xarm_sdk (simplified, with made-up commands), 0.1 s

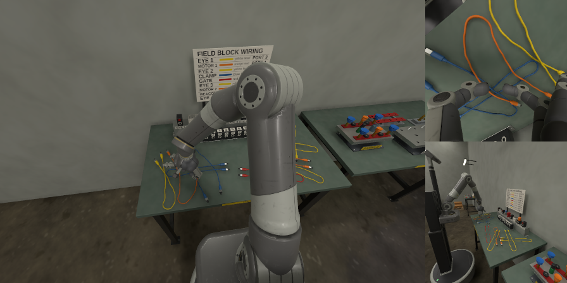R 500 212 71, 12 8 -99, 58 80 13, 25, tips 0 -25 158, 30 125 157, 0 23 160, -30 125 157. Base. Head -8 47. Camera 19 145 815, 67 -9 -73, -14 -99 0
arm.set_servo_cartesian([499.8, 212.2, 71.2, 172.3, 2.9, 143.6])
arm.set_gripper_position(137)
arm.move_thumb(0.0, -25.2, 157.8)
arm.move_index(30.3, 124.6, 157.1)
arm.move_middle(0.0, 22.6, 160.4)
arm.move_ring(-30.3, 125.1, 156.6)
base.move(0.0, 0.0, 0.0)
head.move(-7.9, 47.1)

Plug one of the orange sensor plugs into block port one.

arm.set_servo_cartesian([541.8, 210.8, 72.0, 172.4, 2.9, 160.1])
arm.set_gripper_position(136)
arm.move_thumb(0.0, -25.3, 157.9)
arm.move_index(30.3, 124.6, 157.4)
arm.move_middle(0.0, 22.5, 160.4)
arm.move_ring(-30.3, 125.6, 155.9)
base.move(-0.1, 0.0, 0.0)
